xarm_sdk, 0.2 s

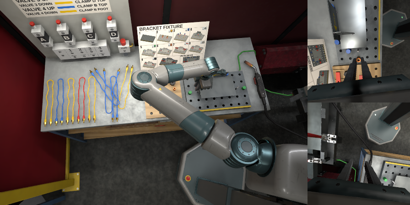R 486 -182 161, 0 0 -100, -34 94 0, 46. L 440 371 119, -1 1 -100, -92 -40 0, 17. Base. Camera -40 532 1199, 29 6 -96, 24 -97 2
right.set_servo_cartesian([486.4, -182.3, 160.5, -179.8, 0.0, -160.0])
right.set_gripper_position(306)
left.set_servo_cartesian([439.8, 371.2, 119.5, 179.9, 0.5, -66.6])
left.set_gripper_position(111)
base.move(0.0, 0.0, 0.0)

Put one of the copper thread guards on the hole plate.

right.set_servo_cartesian([486.2, -182.3, 160.6, -179.8, 0.1, -160.0])
left.set_servo_cartesian([447.9, 350.8, 102.5, 180.2, -0.1, -70.6])
left.set_gripper_position(1)
base.move(0.0, 0.1, 0.0)
